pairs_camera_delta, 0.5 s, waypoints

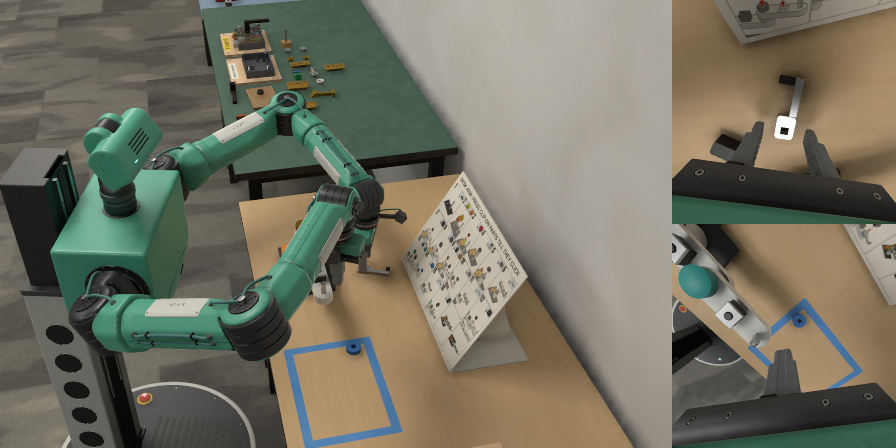R 4 121 1707, 2 79 61, 95 19 -26, 0. L 76 96 2029, 1 80 60, -20 59 -78, 50. Base. Camera 1325, -1 -80 -60

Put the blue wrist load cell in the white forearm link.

R: position x=+21 y=+34 z=+10 rotation rx=+7.7 ry=+0.4 rz=-2.7 grip=+59 | L: position x=+0 y=+0 z=+0 | base forward=+0 left=+0 turn_left=+0.0
